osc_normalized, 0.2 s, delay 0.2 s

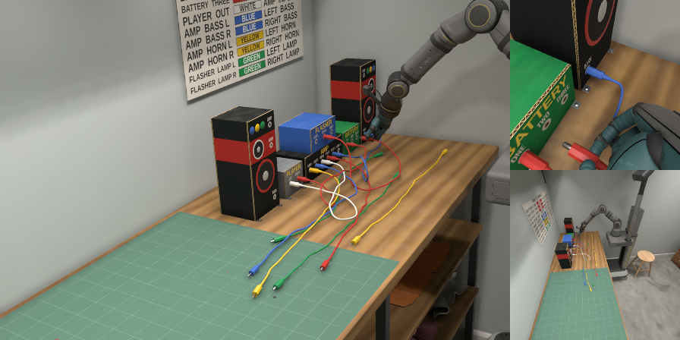R 597 -97 45, 48 43 -77, 2 -88 -48, 1, tips 17 29 90, 16 48 92, 5 37 53. Base. Camera -145 1584 664, 54 -77 -35, -83 -55 -7

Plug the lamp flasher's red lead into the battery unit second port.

[0.021, -0.008, -0.015, 0.000, 0.000, 0.000, 1.00, -0.005, -0.011, 0.007, 0.000, 0.000, 0.000, 0.000, 0.000, 0.000, 0.000, 0.000, 0.000]
